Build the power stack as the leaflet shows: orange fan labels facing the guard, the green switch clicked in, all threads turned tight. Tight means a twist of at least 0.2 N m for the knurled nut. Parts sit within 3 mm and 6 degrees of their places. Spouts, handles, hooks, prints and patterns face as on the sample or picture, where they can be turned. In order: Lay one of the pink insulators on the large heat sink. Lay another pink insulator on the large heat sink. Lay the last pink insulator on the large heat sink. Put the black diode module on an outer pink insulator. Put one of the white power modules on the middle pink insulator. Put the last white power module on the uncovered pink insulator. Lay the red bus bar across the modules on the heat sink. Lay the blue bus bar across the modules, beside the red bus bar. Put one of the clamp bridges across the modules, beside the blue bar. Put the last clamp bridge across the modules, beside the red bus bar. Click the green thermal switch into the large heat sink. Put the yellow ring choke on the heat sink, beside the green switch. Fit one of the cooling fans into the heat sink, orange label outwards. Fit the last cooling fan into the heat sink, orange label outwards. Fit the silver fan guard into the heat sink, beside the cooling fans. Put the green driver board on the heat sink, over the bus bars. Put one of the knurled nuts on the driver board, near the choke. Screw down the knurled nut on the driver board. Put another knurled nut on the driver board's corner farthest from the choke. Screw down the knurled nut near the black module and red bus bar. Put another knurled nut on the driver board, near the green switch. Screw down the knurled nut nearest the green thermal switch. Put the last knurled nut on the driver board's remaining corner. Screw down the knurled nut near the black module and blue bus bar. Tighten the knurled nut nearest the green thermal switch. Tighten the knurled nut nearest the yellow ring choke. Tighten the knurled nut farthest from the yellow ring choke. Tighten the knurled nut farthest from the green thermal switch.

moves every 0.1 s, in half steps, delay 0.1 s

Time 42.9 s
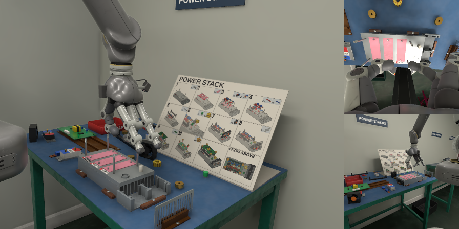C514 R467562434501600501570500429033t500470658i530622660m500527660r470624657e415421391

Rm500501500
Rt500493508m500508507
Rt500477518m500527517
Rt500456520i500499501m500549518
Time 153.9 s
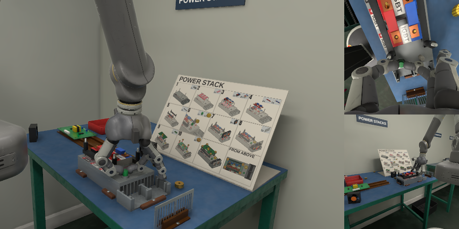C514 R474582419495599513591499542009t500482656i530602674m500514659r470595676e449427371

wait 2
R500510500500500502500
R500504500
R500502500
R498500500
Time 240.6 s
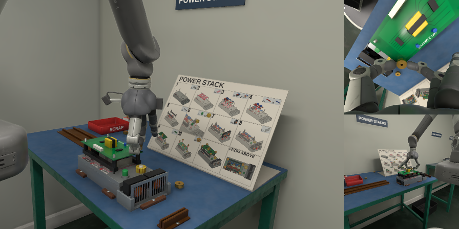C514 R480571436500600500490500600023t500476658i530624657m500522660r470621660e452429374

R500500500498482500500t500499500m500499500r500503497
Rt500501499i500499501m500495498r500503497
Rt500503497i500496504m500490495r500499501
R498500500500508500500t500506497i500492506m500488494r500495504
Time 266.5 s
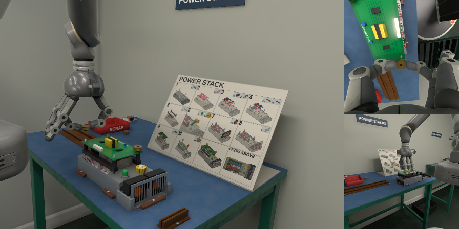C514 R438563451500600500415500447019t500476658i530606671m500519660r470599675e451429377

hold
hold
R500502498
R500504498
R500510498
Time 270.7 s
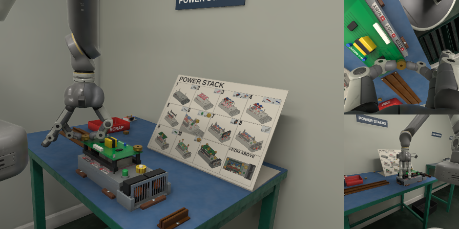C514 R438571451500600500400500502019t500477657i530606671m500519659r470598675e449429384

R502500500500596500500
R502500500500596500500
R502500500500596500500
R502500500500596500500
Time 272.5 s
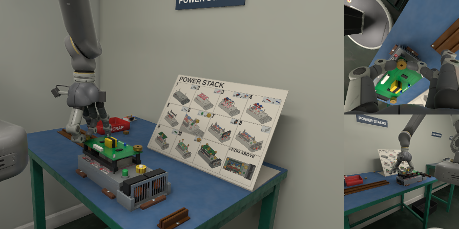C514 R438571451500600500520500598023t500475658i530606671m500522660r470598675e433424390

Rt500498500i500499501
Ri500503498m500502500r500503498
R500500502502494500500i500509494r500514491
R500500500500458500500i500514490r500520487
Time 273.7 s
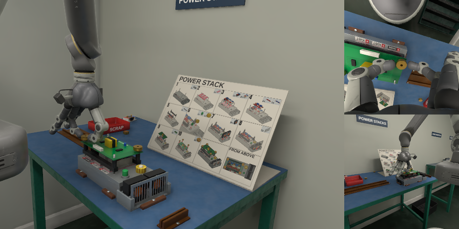C514 R438571451500600500407500537028t500473658i530619662m500525660r470624657e446428385

R500500500500402500500i500504496
R500500500500402500500
R500500500500402500500t500504500m500496500
R500500500500402500500t500507500m500493500
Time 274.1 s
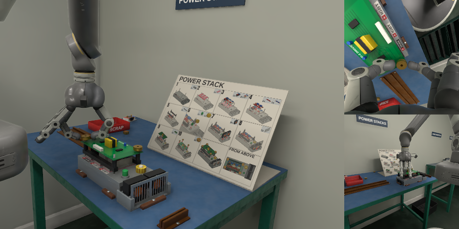C514 R438571451500600500408500461028t500473658i530621660m500525660r470624657e454432382

R500500500500408500500t500502500i500503497m500497499r500499501e538522489
R500500500500444500500t500504499i500500499m500494497r500495504
Rt500505497i500496503m500490494r500493506
Ri500494505r500492506
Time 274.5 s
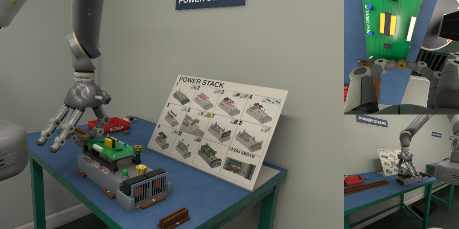C514 R438571451500600500441500419021t500477658i530618663m500521660r470621660e459435381

Rt500506497i500495504m500489495r500492506
R500498500500506500500i500496503r500492506
R500498500500542500500t500506498r500492505
R500500500500582500500i500497502r500492505
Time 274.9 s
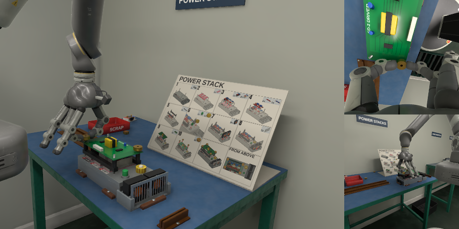C514 R438571451500600500436500423019t500478657i530611668m500520659r470612667e457434381

R500500500500598500500r500492505
R500498500500600500500t500506497r500492505
R500498500500598500500i500499501m500489496r500492505
R500500500500598500500
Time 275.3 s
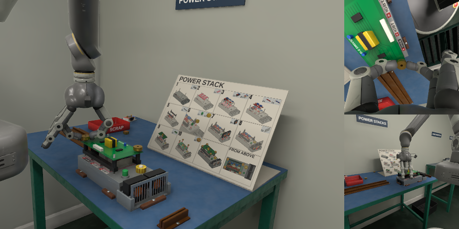C514 R438571451500600500401500488019t500478657i530608670m500520659r470602673e449429384

R500500500500598500500e472488510
R500498500500600500500
R502498500500600500500
R500500500500598500500
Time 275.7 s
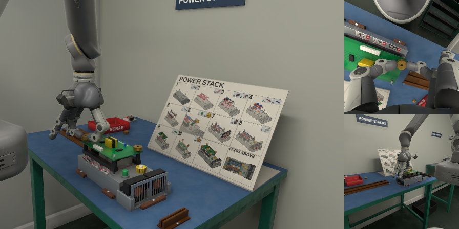C514 R438571451500600500421500561018t500478657i530606671m500520660r470598675e441426386

R500500500500598500500
R502500500500600502500t500505498m500492496r500500499
R502500500500598500500t500502499i500501500m500497499r500500499
R502500500500584500500t500499500m500501500r500501500
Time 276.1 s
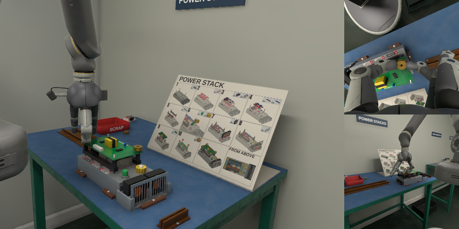C514 R438571451500600500486500599019t500478657i530606672m500520660r470597675e435424389

R500498500500514500500t500498500m500502500r500501500
R500500500500436500500t500497500i500500501m500503500e522506492
R500500500500404500500t500497500i500498502m500503500
R500500500500400500500t500497500i500499501
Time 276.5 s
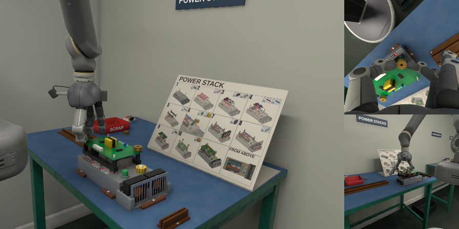C514 R438571451500600500478500598024t500475657i530607671m500523660r470598675e437425388

R500500500500400500500i500502499m500502500r500502499
R500500500500400500500t500499500i500509494r500514492
R500500500500402500500i500510493r500516490
R500500498500402500500i500515489r500514491e540516489
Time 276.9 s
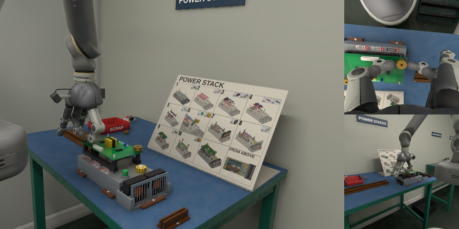C514 R438571451500600500416500554028t500473657i530609669m500525660r470606671e444427386

R500500500500402500500r500510493
R502500500500402500500i500509492r500510492
R500500500500400500500i500505496r500506495
R498500500500402500500t500504501i500505496m500495500r500507494
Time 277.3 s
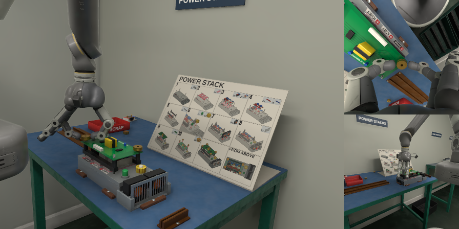C514 R438571451500600500402500480029t500473657i530620661m500525660r470619662e453431383

R500500500500402500500t500507501m500493500r500504496
R500500500500408500500t500502499i500501499m500496498r500502498
R500500500500444500500t500502500i500502498m500499500
Rt500500499i500501499m500496498
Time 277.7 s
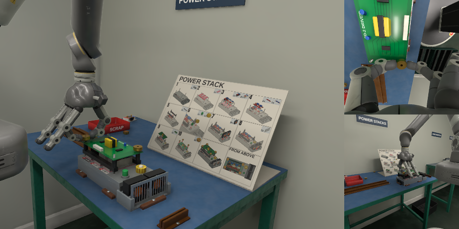C514 R438571451500600500439500421022t500476658i530622659m500521660r470622660e459435381

Rt500503498i500499501m500492497r500499501
Rt500506496i500494505m500487494r500495504
R500500500500506500500t500506497i500491507r500492506
R500500502500542500500t500506497i500491507r500491507
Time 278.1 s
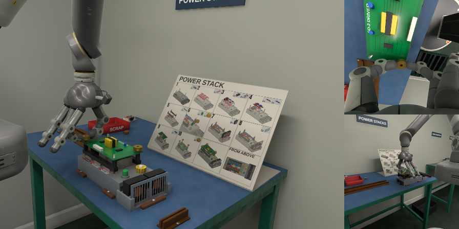C514 R438571450500600500440500420019t500477657i530619662m500519660r470618663e459434381

R500500502500582500500i500492506m500489495r500492506e474486508
R502500502500598498500i500492505r500492505
R502498500500600500500t500506498i500495503r500496503
R500498500500600500500i500497502r500497502
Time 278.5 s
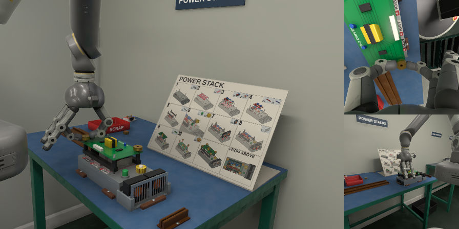C514 R438571451500600500405500468018t500477657i530608670m500519659r470608670e451430383

R502500500500600500500i500495503r500496502
R502500500500598500500r500499501
R502500500500598500500i500497502r500499501e472488510
R502500500500600500500i500498501r500498501
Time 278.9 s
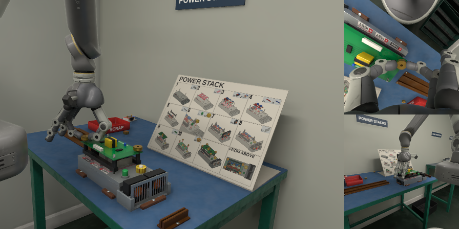C514 R438571451500600500410500544018t500478657i530603673m500519660r470606671e443427386

R502500500500600500500r500500499
R502500500500598500500
R502500500500598502500t500504498m500491496
R500498500500600502500t500501499m500497499r500504498
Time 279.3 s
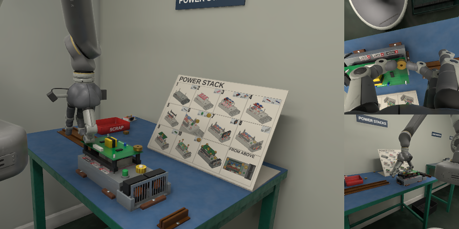C514 R438571451500600500466500594018t500478657i530602674m500519660r470601675e436425388

R500500500500586500500t500499500i500501500m500501500r500502499
R502500498500512500500t500498500m500502500r500502499
R500500498500436500500t500497500m500503500e524506490
R500500500500404500500t500497500m500503500
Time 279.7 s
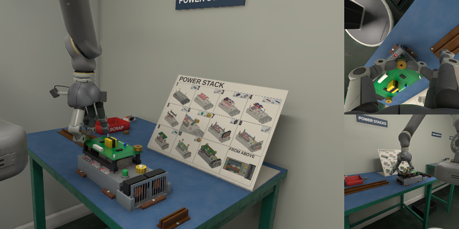C514 R438571451500600500497500600022t500476657i530603673m500522660r470603674e436425388

R500500500500400500500t500497500i500502498m500503500r500503498
R500500500500402500500t500499500
R500500500500400500500i500512492r500509494
R500500500500400500500i500514491r500515489
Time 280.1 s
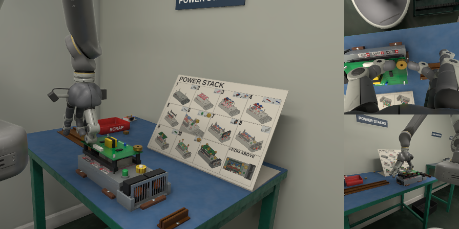C514 R438571451500600500428500569028t500473657i530604672m500525660r470604673e442427386

R500500500500402500500t500500501i500513491r500512491
R500500500500402500500
R502500500500402500500i500505496r500512490e540518487
R500500500500402500500i500505495r500513489
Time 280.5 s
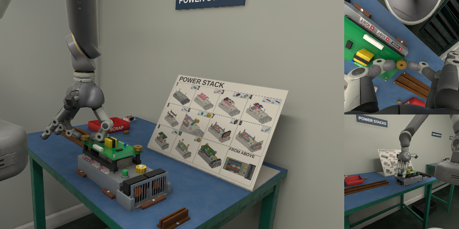C514 R438571451500600500400500499029t500473658i530619662m500525660r470612668e450430383

R500500500500402500500t500504500i500506495m500496500
R500500500500402500500t500507500m500493500r500507494
R500500500500408500500t500502499i500504496m500496498r500504496
R500500500500444500500t500501500i500503497m500499500r500504496
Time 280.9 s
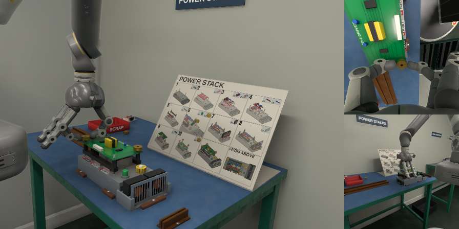C514 R438571451500600500429500430021t500477658i530622659m500522661r470622660e458434381

Rt500500499i500502498m500496498r500501498
Rt500503498i500499500m500492497r500495504
Rt500506497i500496503m500488495r500492506
R500500500500506500500i500493505r500492506
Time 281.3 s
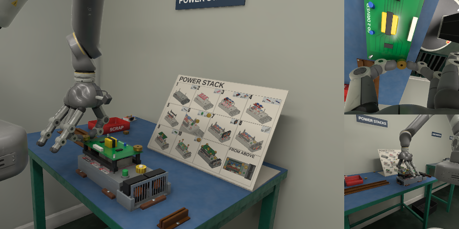C514 R438571451500600500441500420020t500477657i530618663m500520660r470621660e459435381

R500500500500542500500t500506497i500495504m500488495r500492506
R500500500500582500500t500506497i500497502r500492505e476484508
R500500500500598500500i500499501r500492505
R502500500500598500500r500492505
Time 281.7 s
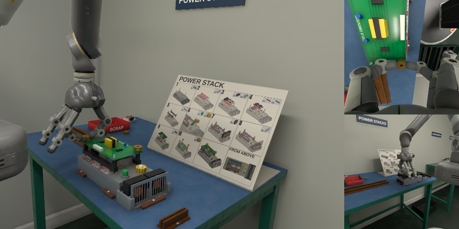C514 R438571451500600500413500451018t500477657i530609669m500519660r470611667e454432382

R502500500500598500500i500498501r500493504
R502500500500600500500r500494504
R502500500500600500500r500494504
R502500500500600500500i500496502r500494503
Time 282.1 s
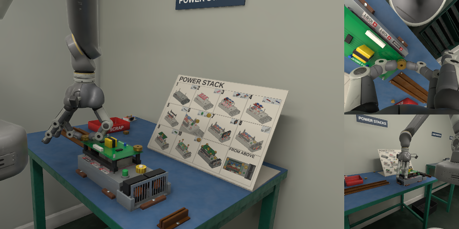C514 R438571451500600500403500526018t500478657i530607671m500520660r470603672e445428385

R502498500498598500500i500495503r500493504e472490510
R502500500498598500500
R502500500500600500500i500496502r500496502
R500498500500600500500t500504498i500498501m500491496r500498501
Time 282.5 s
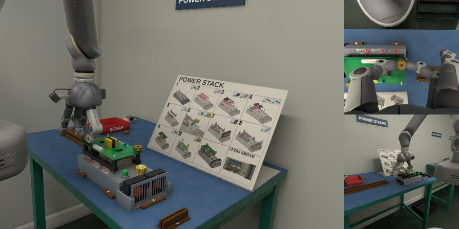C514 R438571451500600500449500586018t500478657i530603673m500519660r470596676e438425388

R500500500500598500500t500502499i500501500m500497499r500501499
R502500498500584500500t500499500i500503499m500501500
R502500498500514500500t500498500m500502500r500502499
R500500500500436500500t500497500m500503500e522506490
